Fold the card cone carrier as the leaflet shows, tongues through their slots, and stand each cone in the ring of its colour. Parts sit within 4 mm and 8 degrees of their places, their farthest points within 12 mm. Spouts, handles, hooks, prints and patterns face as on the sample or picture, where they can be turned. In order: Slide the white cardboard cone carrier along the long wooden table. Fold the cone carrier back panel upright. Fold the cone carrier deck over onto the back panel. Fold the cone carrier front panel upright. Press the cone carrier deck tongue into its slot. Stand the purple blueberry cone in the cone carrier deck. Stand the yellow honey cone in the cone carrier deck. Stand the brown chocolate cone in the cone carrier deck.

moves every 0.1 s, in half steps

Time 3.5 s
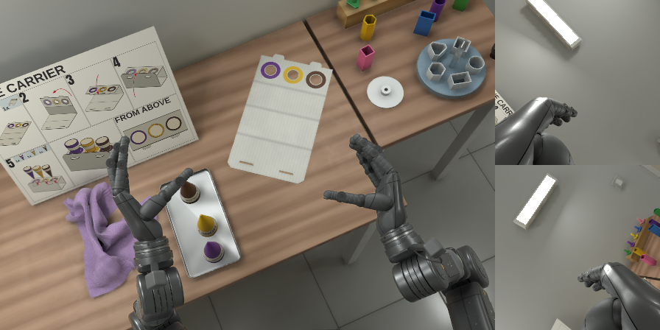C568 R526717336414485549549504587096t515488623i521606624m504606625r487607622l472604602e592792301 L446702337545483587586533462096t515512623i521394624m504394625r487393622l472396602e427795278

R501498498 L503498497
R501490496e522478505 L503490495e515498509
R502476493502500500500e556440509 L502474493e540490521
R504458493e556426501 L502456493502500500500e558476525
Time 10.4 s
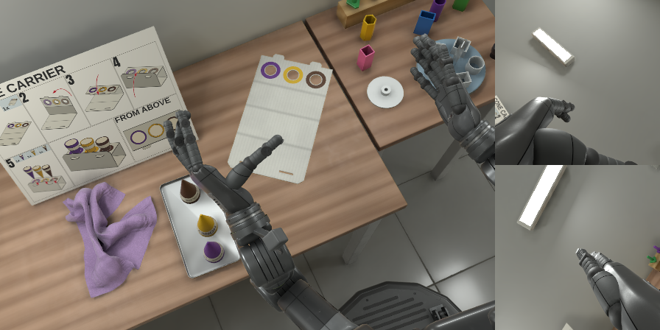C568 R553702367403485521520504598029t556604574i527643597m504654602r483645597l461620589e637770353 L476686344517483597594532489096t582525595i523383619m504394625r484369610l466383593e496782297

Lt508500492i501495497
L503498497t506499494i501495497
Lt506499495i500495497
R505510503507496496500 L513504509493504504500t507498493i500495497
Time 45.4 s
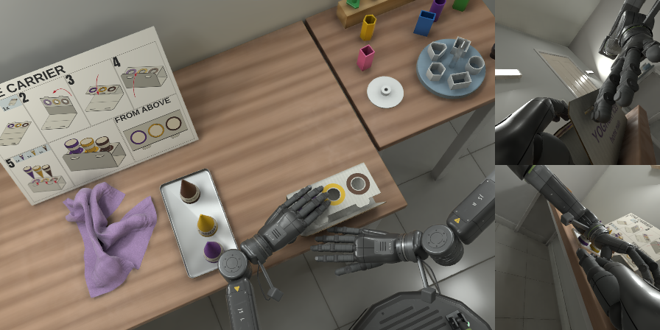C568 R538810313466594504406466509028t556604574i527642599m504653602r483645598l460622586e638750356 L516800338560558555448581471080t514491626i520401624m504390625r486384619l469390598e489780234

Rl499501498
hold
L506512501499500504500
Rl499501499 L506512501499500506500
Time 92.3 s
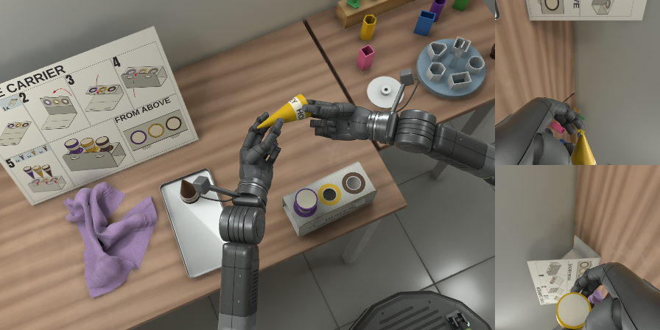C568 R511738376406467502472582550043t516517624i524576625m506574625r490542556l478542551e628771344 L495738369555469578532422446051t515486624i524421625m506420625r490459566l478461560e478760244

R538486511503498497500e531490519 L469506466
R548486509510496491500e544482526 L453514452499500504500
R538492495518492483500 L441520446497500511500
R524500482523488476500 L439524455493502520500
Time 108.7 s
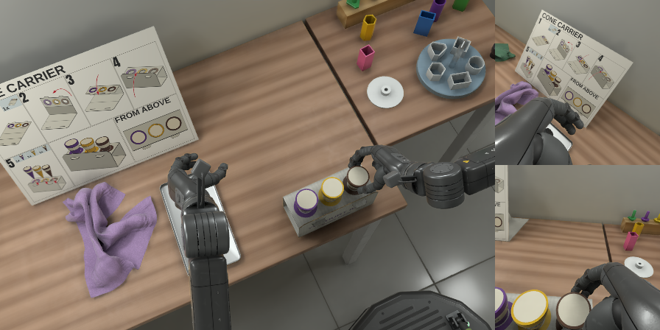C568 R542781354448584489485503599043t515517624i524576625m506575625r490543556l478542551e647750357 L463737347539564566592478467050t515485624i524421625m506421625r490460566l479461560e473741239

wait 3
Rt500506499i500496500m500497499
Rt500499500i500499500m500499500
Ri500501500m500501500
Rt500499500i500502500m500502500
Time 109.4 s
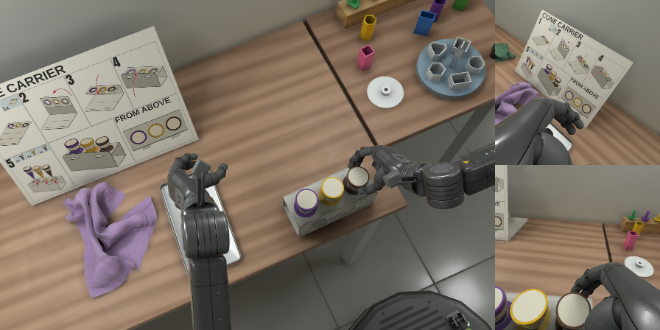C568 R542781354448584489485503599046t516515624i524577625m506575625r490543556l478542551e647751357 L463737347539564566592478467050t515485624i524421625m506421625r490460566l479461560e473741239

Rt500499500i500503500m500503500
Rt500497500i500503500m500503500
Rt500492500i500508500m500509500r500499504l501498502
Rt500490500i500510500m500512500l501497503
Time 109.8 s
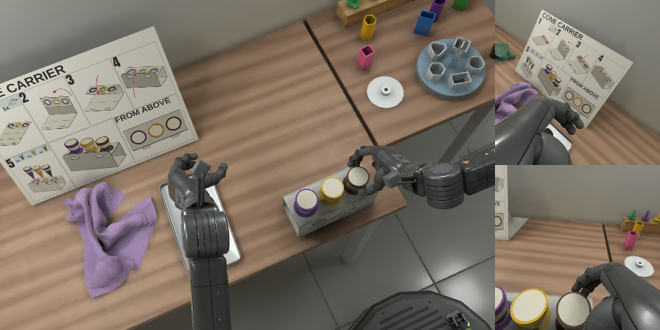C568 R542781354448585489485503599057t516511624i524583625m507582625r490542558l479541552e647751357 L463737347539564566592478467050t515485624i524421625m506421625r490460566l479461560e473741239

R502498500r500498507l500498505
Rm500505500l500499504
Rr499500504
Rr500500502l500500502
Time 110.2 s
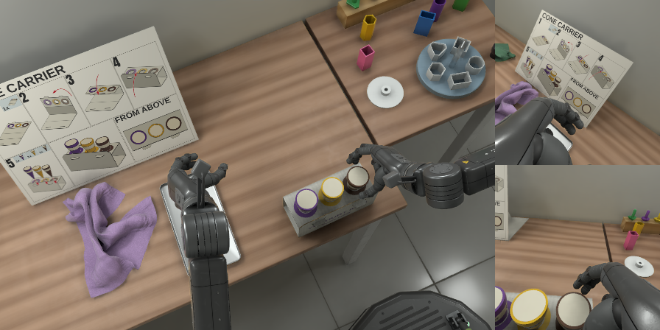C568 R542781354448585489485503599069t516504624i524589625m507589625r490541564l478539557e647751357 L463737347539564566592478467050t515485624i524421625m506421625r490460566l479461560e473741239

R504482499r500500502
R504454499l501500502
R513430503r500500502l501500502
R532422511r500499501
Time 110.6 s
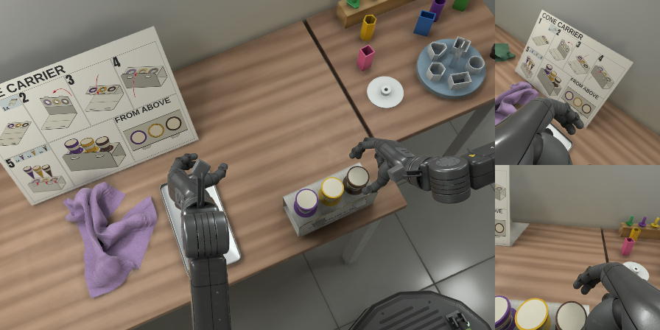C568 R544771354448584489485503599070t516504624i524589625m507589625r490541566l479539559e647747358 L463737347539564566592478467050t515485624i524421625m506421625r490460566l479461560e473741239

R557428521l500500501e548458511
R578436532e574462508
R592444537e587470503
R594448539e590476496
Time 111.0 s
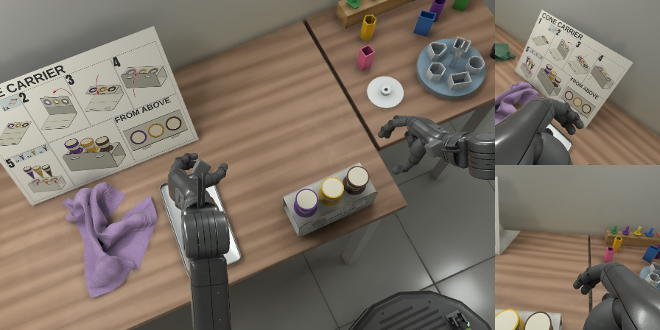C568 R560759361447584489485503599070t516504624i524589625m507589625r490540566l479539559e661740360 L463737347539564566592478467050t515485624i524421625m506421625r490460566l479461560e473741239

R573458529
R536478514
R509494502
hold
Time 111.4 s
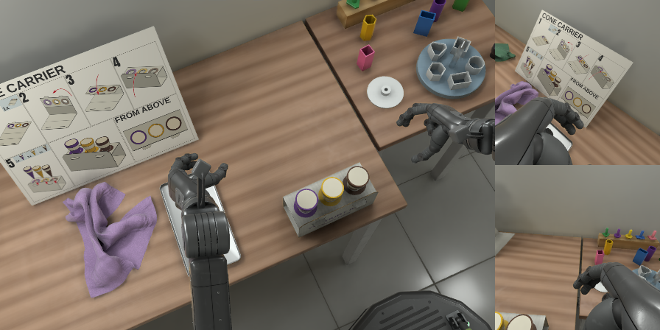C568 R566755364448584489485503599070t516504624i524589625m507589625r490540566l479539559e670737359 L463737347539564566592478467050t515485624i524421625m506421625r490460566l479461560e473741239

hold
hold
hold
hold
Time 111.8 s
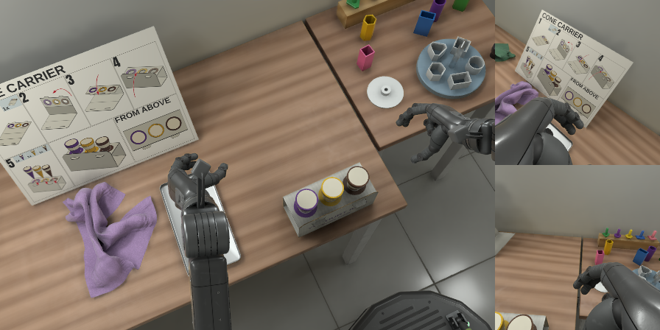C568 R566755364448584489485503599070t516504624i524589625m507589625r490540566l479539559e670737359 L463737347539564566592478467050t515485624i524421625m506421625r490460566l479461560e473741239

hold
hold
hold
hold
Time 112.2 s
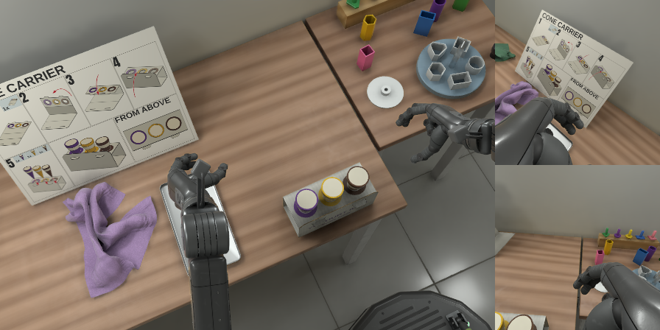C568 R566755364448584489485503599070t516504624i524589625m507589625r490540566l479539559e670737359 L463737347539564566592478467050t515485624i524421625m506421625r490460566l479461560e473741239

hold
hold
hold
hold
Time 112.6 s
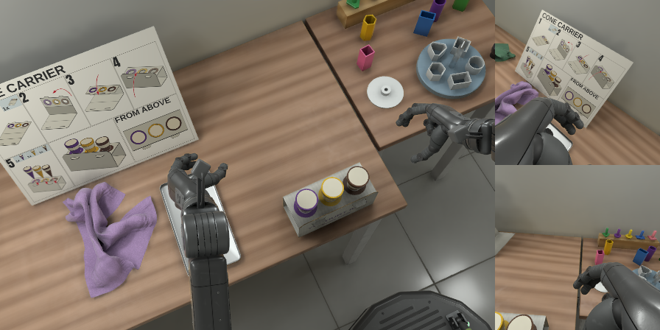C568 R566755364448584489485503599070t516504624i524589625m507589625r490540566l479539559e670737359 L463737347539564566592478467050t515485624i524421625m506421625r490460566l479461560e473741239

done
